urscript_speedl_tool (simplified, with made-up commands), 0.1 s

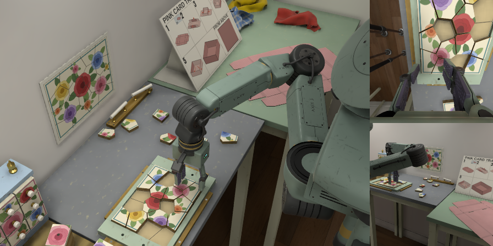R 11 914 765, 0 100 0, -88 0 48, 54. Base. Camera 976, 0 67 74, 100 1 0

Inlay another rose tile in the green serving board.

speedl(in_tool([-0.235, 0.100, 0.004, 0.00, 0.00, 0.15]), a=5)
rq_move(139)
set_base([0.000, 0.000, 0.00])
